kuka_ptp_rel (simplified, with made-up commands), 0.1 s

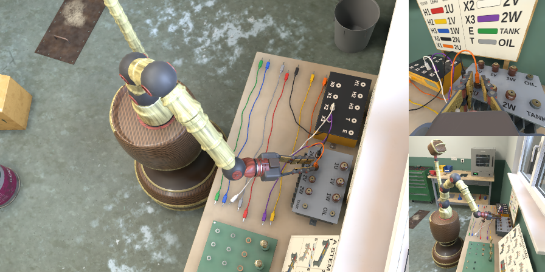R joints 41 12 28 105 108 51 -143, 657 -267 136, 90 20 -38, 21 -98 -2, 19. Torso joints 34. Camera 609 -799 1788, -19 35 -92, 98 9 -17

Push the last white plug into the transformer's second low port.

PTP_REL {A1 1.56, A2 0.58, A3 -2.99, A4 -0.73, A5 -9.44, A6 0.86, A7 7.51}
